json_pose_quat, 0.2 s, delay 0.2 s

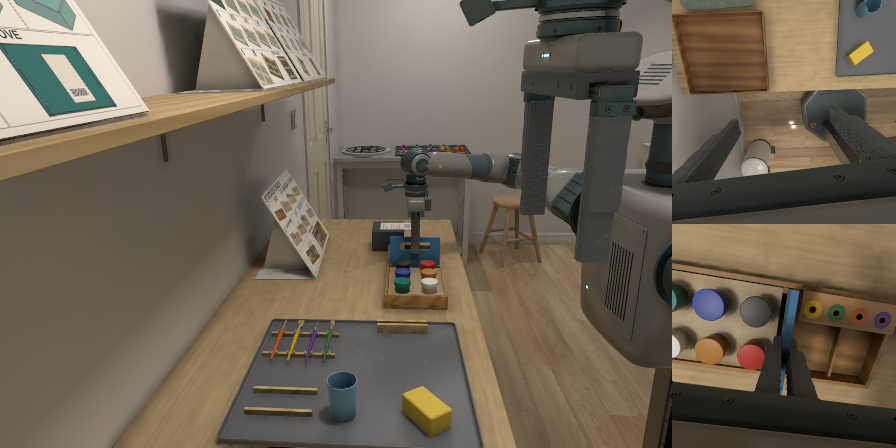R 399 -582 92, 0 0 -100, -11 -99 0, 8. L 395 394 477, 0 0 -100, 0 -100 0, 128. Base. Camera 594 861 627, 3 -95 -30, -100 -2 -4
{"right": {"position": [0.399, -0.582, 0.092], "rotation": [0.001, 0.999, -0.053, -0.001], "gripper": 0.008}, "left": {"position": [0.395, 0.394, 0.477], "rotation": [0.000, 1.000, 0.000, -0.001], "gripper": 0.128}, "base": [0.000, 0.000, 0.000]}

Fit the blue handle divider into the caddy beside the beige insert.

{"right": {"position": [0.398, -0.581, 0.093], "rotation": [0.003, 0.999, -0.053, 0.002], "gripper": 0.023}}
